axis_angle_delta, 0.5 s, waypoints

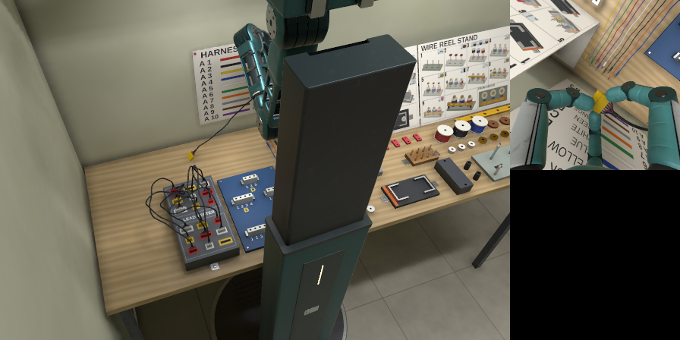R 405 -146 1027, 1 -24 -97, -3 97 -24, 23, tips 0 -10 130, 22 13 137, -21 12 137. Base. Camera -630 386 1924, 61 -26 -75, -38 -93 2

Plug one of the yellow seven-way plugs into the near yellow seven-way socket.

position: -3.8 3.0 -9.0; rotation: 0.94 0.00 -0.33 13.8; gripper: 0.8; thumb: 0.0 0.0 0.0; index: -2.1 -1.2 -1.6; middle: 2.2 -1.2 -1.6
base: 0.0 0.0 0.0
